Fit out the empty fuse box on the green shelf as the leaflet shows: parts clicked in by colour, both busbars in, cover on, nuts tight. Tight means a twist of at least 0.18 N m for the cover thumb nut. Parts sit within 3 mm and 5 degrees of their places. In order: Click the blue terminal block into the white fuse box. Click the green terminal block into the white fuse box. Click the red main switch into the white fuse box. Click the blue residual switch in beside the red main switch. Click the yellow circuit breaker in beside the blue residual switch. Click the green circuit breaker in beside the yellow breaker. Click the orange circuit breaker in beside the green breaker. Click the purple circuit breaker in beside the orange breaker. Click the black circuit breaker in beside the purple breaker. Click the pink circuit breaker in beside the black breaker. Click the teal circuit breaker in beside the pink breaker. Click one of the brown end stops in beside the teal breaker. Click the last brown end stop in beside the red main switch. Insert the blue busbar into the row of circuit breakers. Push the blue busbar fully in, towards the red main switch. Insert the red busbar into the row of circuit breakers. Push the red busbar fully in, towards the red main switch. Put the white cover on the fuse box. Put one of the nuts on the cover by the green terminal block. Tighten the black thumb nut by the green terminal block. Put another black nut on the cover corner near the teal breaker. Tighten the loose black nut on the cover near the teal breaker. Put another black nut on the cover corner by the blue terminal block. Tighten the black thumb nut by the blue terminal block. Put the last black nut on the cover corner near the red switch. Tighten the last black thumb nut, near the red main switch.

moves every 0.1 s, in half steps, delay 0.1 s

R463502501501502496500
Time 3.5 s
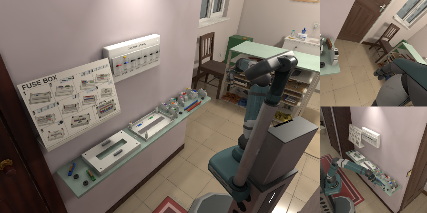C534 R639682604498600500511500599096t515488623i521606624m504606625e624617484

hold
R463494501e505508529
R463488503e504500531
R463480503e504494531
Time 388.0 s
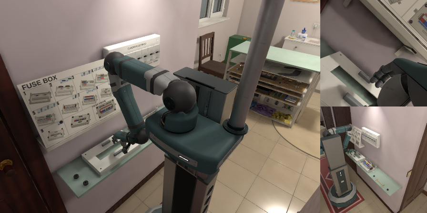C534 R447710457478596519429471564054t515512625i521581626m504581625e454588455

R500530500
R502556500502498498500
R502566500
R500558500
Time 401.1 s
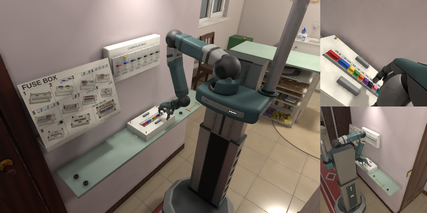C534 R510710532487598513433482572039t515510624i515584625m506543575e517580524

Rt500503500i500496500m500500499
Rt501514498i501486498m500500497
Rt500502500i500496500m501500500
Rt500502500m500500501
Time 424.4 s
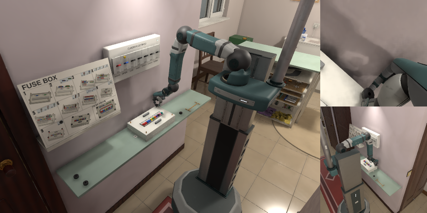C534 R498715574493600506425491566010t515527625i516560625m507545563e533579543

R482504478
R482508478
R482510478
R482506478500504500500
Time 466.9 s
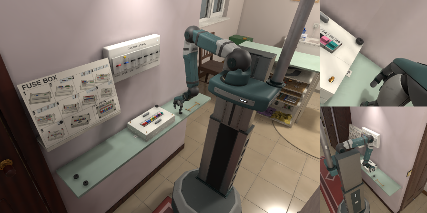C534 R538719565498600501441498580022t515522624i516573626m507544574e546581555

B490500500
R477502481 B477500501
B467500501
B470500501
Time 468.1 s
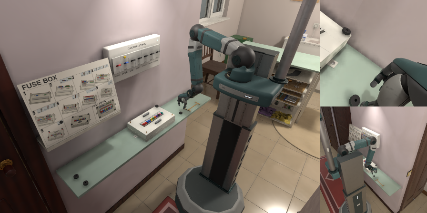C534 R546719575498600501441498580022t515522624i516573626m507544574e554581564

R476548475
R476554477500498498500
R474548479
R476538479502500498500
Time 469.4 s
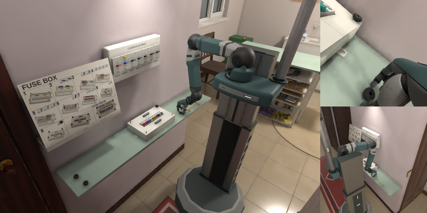C534 R545733574499600502439498580022t515522624i516573626m507544574e553595565

hold
hold
Rt500505500i499494500
hold
Rt500505500i500494500
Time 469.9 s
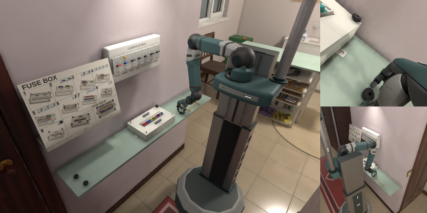C534 R545732574499600502440498580018t515524624i515570626m507544574e553595565

Rt500504500i501493500
Rt500504500i501493500
Rt500504500i500493500
Rt500504499i500495498
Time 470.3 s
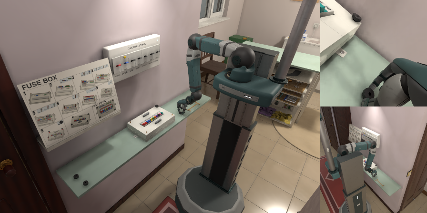C534 R545732574499600502440498580011t515528625i515564626m507544574e553595565

Rt501510497i502490496m500500498
Rt502516495i503485494m500500497
Rt501517495m500500497
Ri502485495m500500497
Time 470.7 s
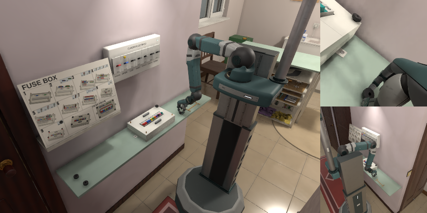C534 R545732574499600501440498580009t515529624i516562625m507544572e553595565

Rm500500497
Rt502516495m500500497
hold
Rm500500497
hold
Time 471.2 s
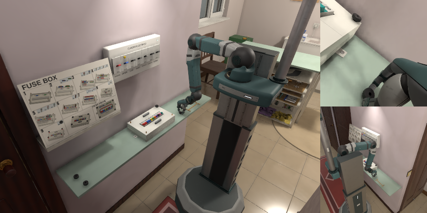C534 R545732574499600501440498580009t514529624i516562625m507544568e553595565

R479492484m500500497
R477474483
R477470483t503515496m500500497
R477484481
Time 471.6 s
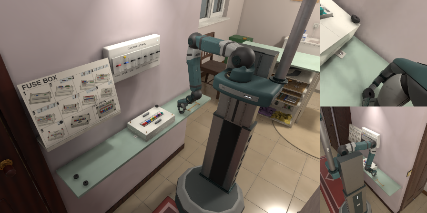C534 R546730575499600502440498580009t515529624i516562625m507544565e553592565

hold
hold
B501500500
B509500500
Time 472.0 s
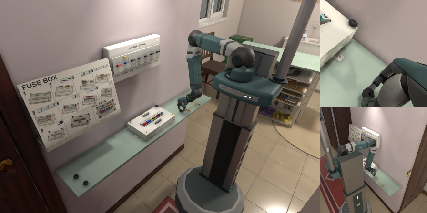C534 R546727574499600502440498580009t516529624i516562625m507544563e553590565

B523500500
B533500500
B532500500
B519500500
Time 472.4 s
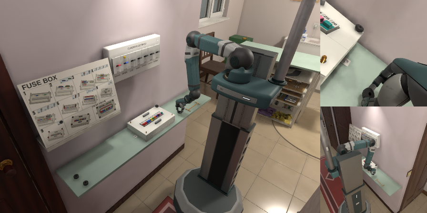C534 R540728568499600501440498580009t516529624i516562625m507544563e548590559

hold
hold
hold
R474500479
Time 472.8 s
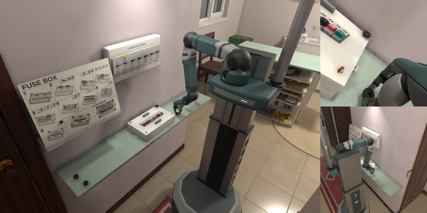C534 R537728565499600501440498580009t516529624i516562625m507544563e545590555

hold
hold
hold
hold
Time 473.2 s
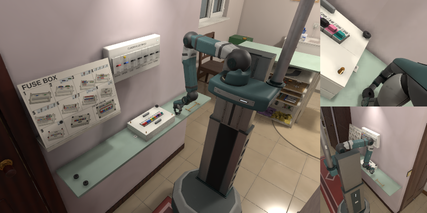C534 R537727565499600501440498580009t516529624i516562625m507544563e545590555

R471478470502498498500
R465454459502492498500
R458438445502488498500
R450436433502486498500
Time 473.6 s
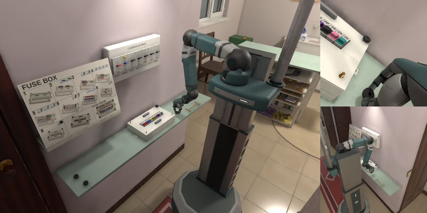C534 R536722563499600502437498578009t516529624i516562625m507544563e543585553

R446450431502484498500
R444470430502482498500
R449488435502484498500
R455496440502488498500
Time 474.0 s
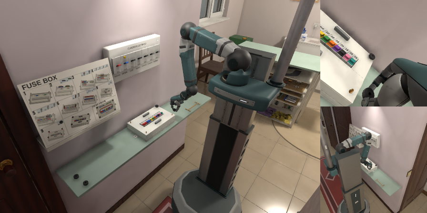C534 R530711553499600503428497569009t516529624i516562625m507544563e537575546

R464500454
hold
hold
Rt501516495m500501500
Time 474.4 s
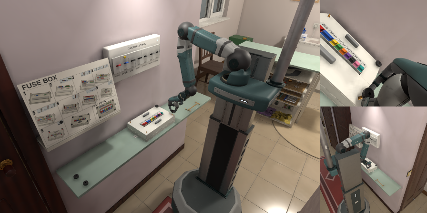C534 R527711549499600503424497565009t516529624i516562625m507544563e534574542

R478502475502500498500
R476508475
R476516475502498498500
R476516475
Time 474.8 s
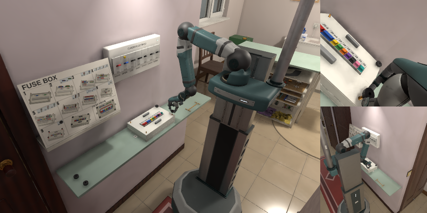C534 R527711549499600503423497564009t515529624i516562625m507545563e534575542

R478512475
R478510475
R480508476
R480506476
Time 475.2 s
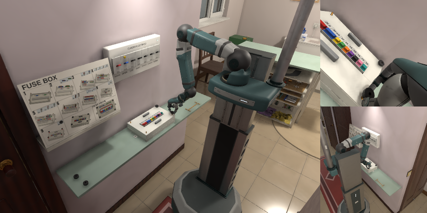C534 R526714548499600504423497563009t515529624i516562625m507545563e533577542

R478508477
R478508477
R480506476
R480504476
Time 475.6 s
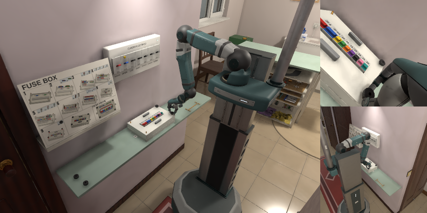C534 R526715549499600504423497563009t515529624i516562625m507545563e533578542

hold
hold
R480506476
R480508478
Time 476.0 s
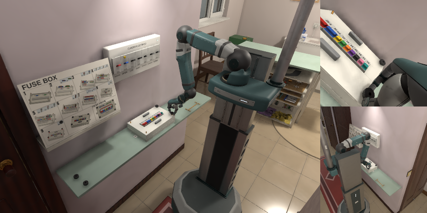C534 R526715548499600504423497563009t515529624i516562625m507545563e533579542

R480508478
R480506478500504500500
R482504478491520506500
R481502480483536515500
